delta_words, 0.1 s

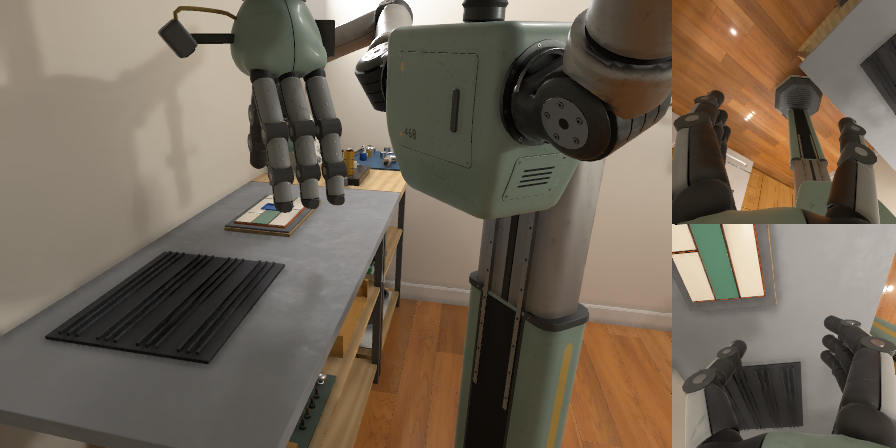R -122 361 1329, 1 100 0, 97 -1 -25, 90, tips 0 -54 145, 23 53 147, 0 53 147, -23 53 147. L -52 113 457, 0 100 0, -42 0 91, 126, tips 0 76 145, 23 -74 147, 0 -74 147, -23 -74 147. Base. Camera 537, 0 35 94, 100 0 0

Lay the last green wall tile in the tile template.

done
